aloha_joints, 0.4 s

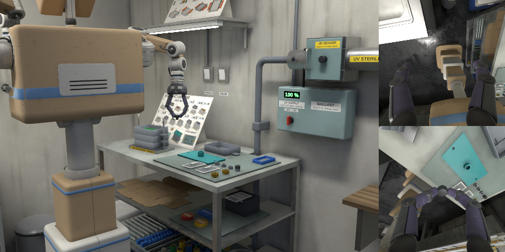R joints 108 17 93 133 69 17 -108, 121 -499 212, -14 13 -98, -68 -73 0, 16, tips 0 -15 145, 0 17 146. L joints 142 1 -129 82 -61 55 -103, 431 124 398, 1 0 -100, -1 -100 0, 126, tips 0 75 146, 0 -74 147. Torso joints 636. Base. Camera -1263 429 458, 80 -58 -18, -59 -81 -1
[2.474, 0.017, -2.249, 1.427, -1.064, 0.957, -1.801, 1.00, 0.000, 0.075, 0.146, 0.000, -0.074, 0.147, 1.893, 0.302, 1.622, 2.316, 1.206, 0.296, -1.891, 0.13, 0.000, -0.015, 0.145, 0.000, 0.017, 0.146, 0.636, 0.000, 0.000, 0.000]

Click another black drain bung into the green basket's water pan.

[2.474, 0.015, -2.247, 1.425, -1.065, 0.959, -1.799, 1.00, 0.000, 0.075, 0.146, 0.000, -0.074, 0.147, 1.877, 0.062, 1.701, 2.049, 1.247, 0.373, -1.882, 0.01, 0.000, -0.002, 0.139, 0.000, -0.005, 0.137, 0.636, 0.000, 0.000, 0.000]
